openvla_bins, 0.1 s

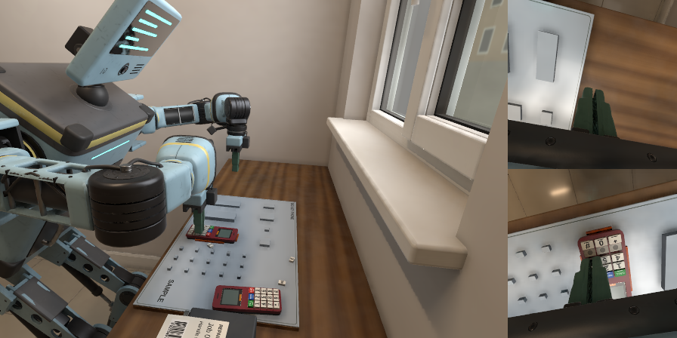R -145 156 773, -5 94 33, 12 -33 94, 3. L -64 -5 1022, -5 94 34, 12 -33 94, 3. Base. Camera 460, 4 -94 -34

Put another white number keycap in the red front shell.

128 129 128 128 128 128 15 128 128 128 128 128 128 15 128 128 128
